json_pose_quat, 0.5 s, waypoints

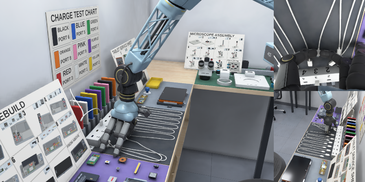R 758 125 5, 6 1 -100, 38 92 3, 6, tips 0 -18 158, 30 117 163, 0 11 160, -30 117 163. Base. Camera 640 1053 574, 7 -93 -36, -100 -8 1
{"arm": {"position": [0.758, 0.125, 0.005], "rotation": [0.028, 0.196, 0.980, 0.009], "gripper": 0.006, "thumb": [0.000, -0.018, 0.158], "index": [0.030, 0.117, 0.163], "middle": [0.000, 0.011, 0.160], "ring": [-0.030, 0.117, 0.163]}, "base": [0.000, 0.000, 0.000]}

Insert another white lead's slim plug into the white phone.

{"arm": {"position": [0.757, 0.125, 0.023], "rotation": [0.028, 0.197, 0.980, 0.010], "gripper": 0.000, "thumb": [0.000, -0.013, 0.156], "index": [0.030, 0.107, 0.171], "middle": [0.000, 0.003, 0.156], "ring": [-0.030, 0.106, 0.171]}}
